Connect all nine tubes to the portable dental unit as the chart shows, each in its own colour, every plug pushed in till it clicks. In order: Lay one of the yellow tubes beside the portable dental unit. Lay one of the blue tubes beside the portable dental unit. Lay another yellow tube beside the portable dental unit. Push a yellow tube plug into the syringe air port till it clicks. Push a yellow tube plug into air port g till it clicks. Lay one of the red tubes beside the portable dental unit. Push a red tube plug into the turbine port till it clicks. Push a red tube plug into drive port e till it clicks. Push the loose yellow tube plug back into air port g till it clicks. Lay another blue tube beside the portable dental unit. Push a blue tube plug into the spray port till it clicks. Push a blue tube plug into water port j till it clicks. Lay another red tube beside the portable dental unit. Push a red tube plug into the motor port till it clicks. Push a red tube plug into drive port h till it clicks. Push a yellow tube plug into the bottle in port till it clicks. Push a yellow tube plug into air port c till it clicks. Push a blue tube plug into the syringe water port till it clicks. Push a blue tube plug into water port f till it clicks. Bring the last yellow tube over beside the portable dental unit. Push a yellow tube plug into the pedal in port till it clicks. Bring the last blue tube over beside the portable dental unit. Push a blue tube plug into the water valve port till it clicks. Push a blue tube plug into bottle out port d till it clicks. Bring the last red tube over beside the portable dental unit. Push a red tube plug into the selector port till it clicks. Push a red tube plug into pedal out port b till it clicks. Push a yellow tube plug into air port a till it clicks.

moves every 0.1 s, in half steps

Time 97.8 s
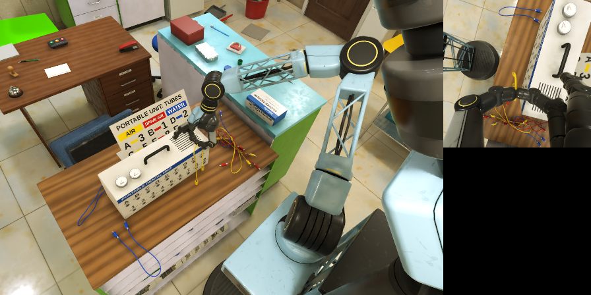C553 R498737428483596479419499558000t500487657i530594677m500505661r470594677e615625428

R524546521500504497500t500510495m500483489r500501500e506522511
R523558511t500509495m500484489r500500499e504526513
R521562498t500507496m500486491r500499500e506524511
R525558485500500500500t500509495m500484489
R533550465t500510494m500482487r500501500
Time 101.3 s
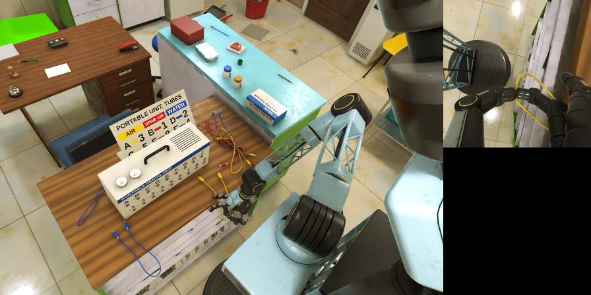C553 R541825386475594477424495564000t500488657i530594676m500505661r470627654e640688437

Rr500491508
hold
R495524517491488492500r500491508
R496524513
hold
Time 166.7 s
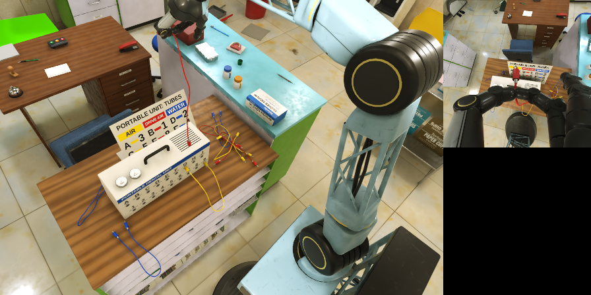C553 R472628448454585524567516573000t500486657i530594677m500505662r470595676e576570345

R480510411496506499500
R481520418497506497500
R483528425499506499500t500513492m500477482r500499501
R485534432499506499500t500514492m500476482
R483538439497504500500t500512493m500478484
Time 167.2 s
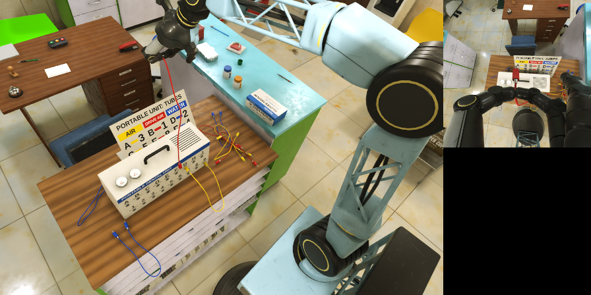C553 R467635427456586525571517568000t500486658i530594677m500505662r470594677e580567332

R484544451497504500500t500510495i500498500m500482488r500498501
R484550459499504499500t500508496m500485490
R482554469499504499500t500507496i500499500m500487491r500499500
R481558476i500501500
R480564486499502499500i500502499r500501499
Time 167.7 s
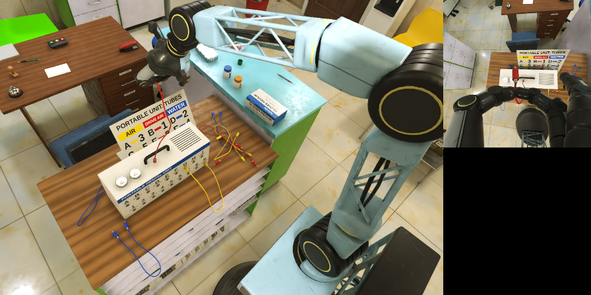C553 R462650418457587525573517566000t500486658i530593677m500505662r470592677e579567330

R480568498
R479572505
R482574510t500508495i500501500m500485489r500501500
R483572514t500510494m500483488r500501500
R483570517t500511493m500481486
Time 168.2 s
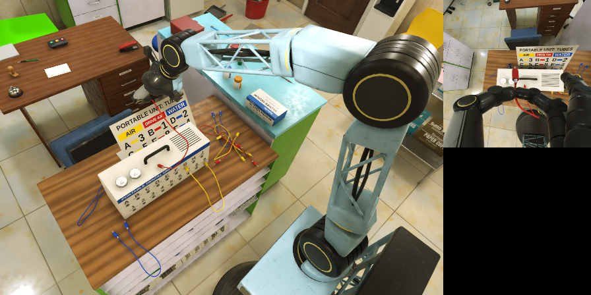C553 R457670420458587525574517565000t500486658i530595676m500505662r470594676e572569338

R483566520t500513492m500478484
R485562519t500514491m500476482
R486560517t500515490m500475480
R488556516
R490552513e482514533
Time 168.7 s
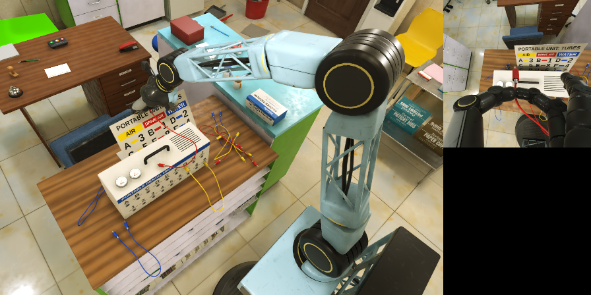C553 R452687425458587525574517566000t500486658i530594676m500504661r470595676e564573347

R492548511t500512493i500499500m500479485r500499500
R495542509t500510494i500498501m500482487r500498501
R494538503t500507496i500498501m500487491r500498501
R497534500r500499500
R500530500i500501500r500501500
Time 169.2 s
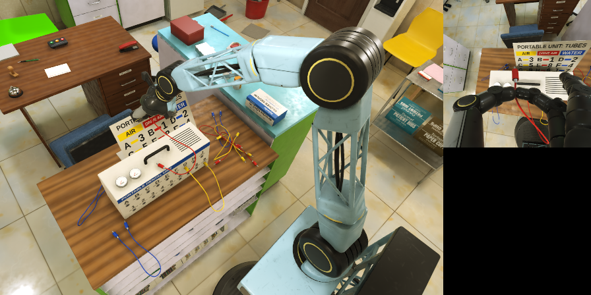C553 R451698427458587525574517565000t500486658i530592677m500505662r470592677e560576354

R503524500
R503522497i500501499
R501518499
R501516499
R501512499i500501500r500500499
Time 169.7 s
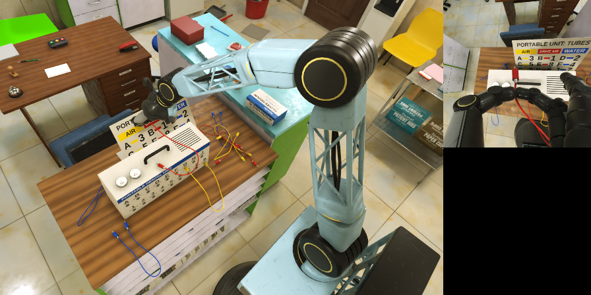C553 R451703427458587525574517565000t500486658i530594676m500505662r470594677e558578355

R500506500
R500502500
Rr500501500
hold
hold
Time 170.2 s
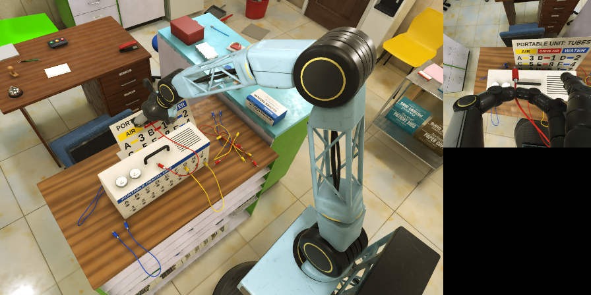C553 R451704427458587525574517565000t500486658i530594677m500505662r470595676e557578356

hold
R504502499499500501500
R517510486496500501500
R533520471493500499500
R550530454490498499500
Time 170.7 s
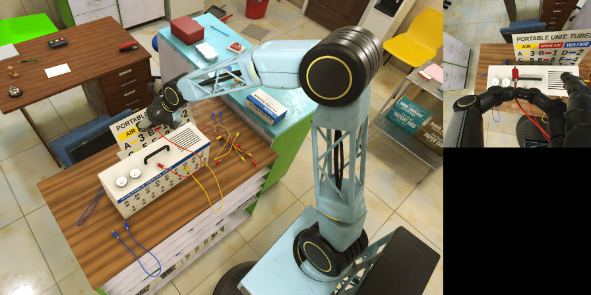C553 R456707422458588522574519565000t500486658i530594677m500505662r470595676e560577355

R564540442484496499500
R570544436483496500500m500485490
R571544438484496499500t500509495m500483488
R571546435483496497500t500511493m500481486
R569548434483496497500t500512492m500479484
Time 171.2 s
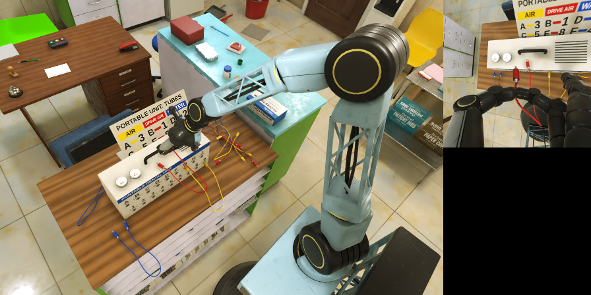C553 R475720404458590508572528564000t500486658i530594677m500505662r470595676e571575357

R568556444486496497500t500514492m500477483e534504528
R563568452490496496500t500515491m500475481e520512536
R553582465498498493500t500513492m500477483e492518540
R542590479505498491500t500510494i500498501m500481487r500497501
R528582491510500493500t500507496i500497501m500485491
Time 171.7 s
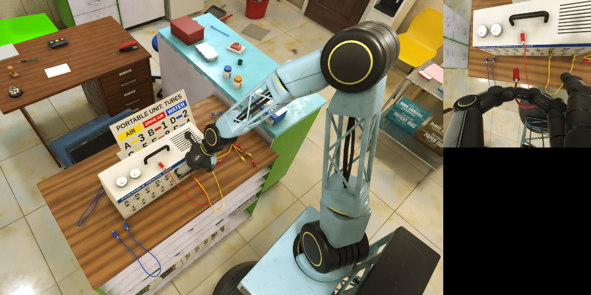C553 R490741395462593505572525565000t500486658i530594677m500505662r470593677e573578366

R517568503513500493500t500509495i500499500m500483489r500499500
R511560508513500493500t500511494m500481487
R510562510513502493500t500512492i500502499m500479484r500502499
R510566513515502493500t500514491m500477482
R509568514517502491500t500515490m500475480e415536507
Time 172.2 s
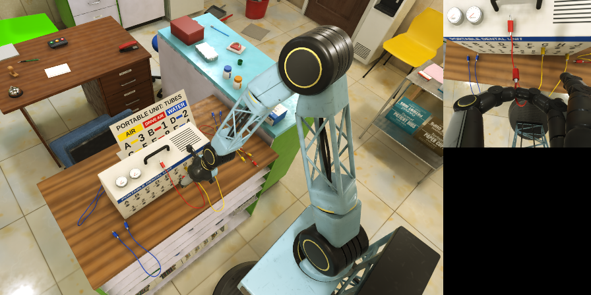C553 R493759397468593516573514567000t500486658i530594677m500505661r470594676e555586371

R509578514520502491500t500515491e410550516
R512592517524502490500e393568519
R510600518524502490500m500475481e386580521
R509598517521502490500
R510598515520502491500
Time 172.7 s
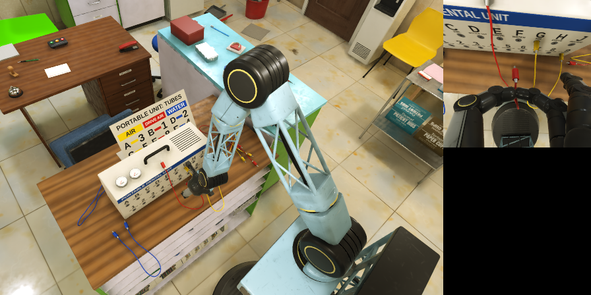C553 R496784402476591533574495567000t500487658i530594677m500505661r470594676e529605378

R510600513515500493500
R504602510511500494500e416606524
R503604506e428610525
R501602501e445608531
R501590501503502500500e464598532
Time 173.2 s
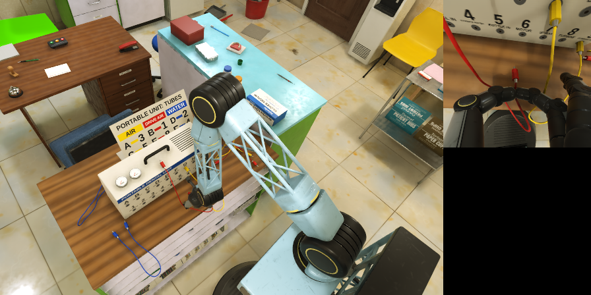C553 R497812404480590539574488566000t500487658i530594677m500505661r470594676e509633387

R501570501e475578523
R500550500501500501500
R499532499t500514491
R500516500t500511494i500499500m500480486r500498501
R503514500t500512493i500501500m500478484
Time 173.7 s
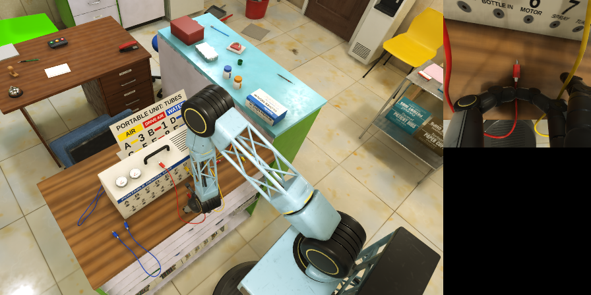C553 R497822404481589541574485566000t500486658i530593677m500505661r470599674e504646388

Rt500514491i500501500m500476481
Rm500475481
R503508503r500496502
hold
hold
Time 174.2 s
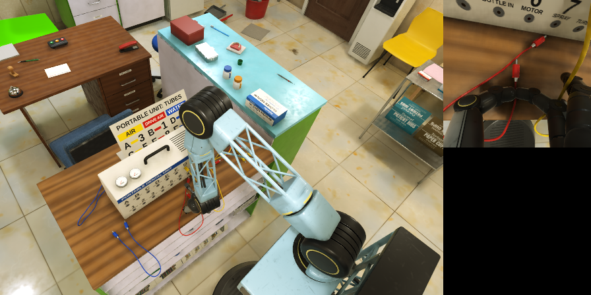C553 R497822404482589542574484566000t500487658i530595677m500505661r470598674e502646387

hold
hold
Rt500513491i500501499m500477482r500498502
Rt500505496i500512494m500490490r500504498
Rt500494499i500524486m500508497r500513493
Rt500489501i500522486m500517499r500520487
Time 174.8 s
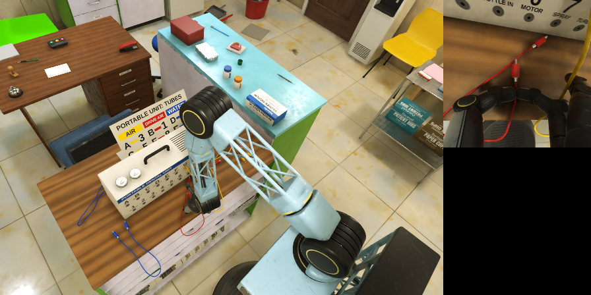C553 R497822404482589542574485565000t500486657i530606671m500507660r470605671e503647388

Rt500488501i500518486m500518499r500514491
Rt500490503m500513501r500515488
Rt500492502m500505500r500508493
Rt500494502
R499494499m500499500r500501499
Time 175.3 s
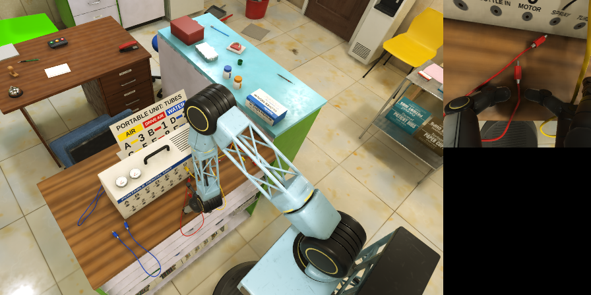C553 R497823405479589540575488565024t500475657i530624657m500523660r470624657e505647391

R499476499501500501500t500495502
R499466501507498507500t500499501
R499472501516496512500t500502500
R497482503523496517500t500503499
R496486501526496519500
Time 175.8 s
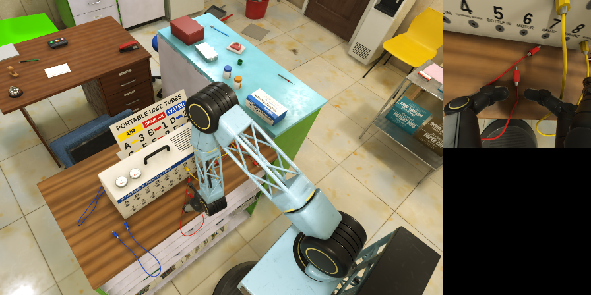C553 R497816405472583549574487566026t500473658i530624657m500522660r470625657e506646391

R496486501527496521500t500502500
R497486503529496522500
R499490504524496521500
R499494501519496515500e477550495
R499494501513498510500
